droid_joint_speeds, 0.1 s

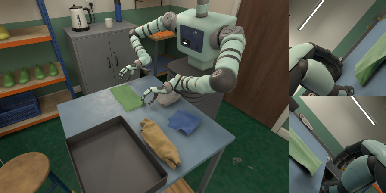R joints 50 61 -77 127 -4 -86 123, 497 -160 35, 64 5 -77, 76 13 64, 37, tips 13 15 105, 18 64 106, 4 64 105. L joints 76 51 -104 125 12 -106 148, 500 116 36, 64 -4 -77, -76 11 -64, 37, tips 12 -14 104, 18 -64 105, 3 -64 105. Torso joints 201. Base. Camera 854 686 576, -41 -68 -60, -85 52 -1

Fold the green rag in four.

[0.35, 0.46, -0.10, 0.13, 0.15, 0.90, -0.28, 0.54, 0.000, 0.000, 0.000, 0.000, 0.000, 0.000, 0.000, 0.000, 0.000, 0.49, 0.38, -0.27, 0.11, -0.25, 1.08, -0.25, 0.54, 0.000, 0.000, 0.000, 0.000, 0.000, 0.000, 0.000, 0.000, 0.000, 0.000, 0.000, 0.000, 0.00]
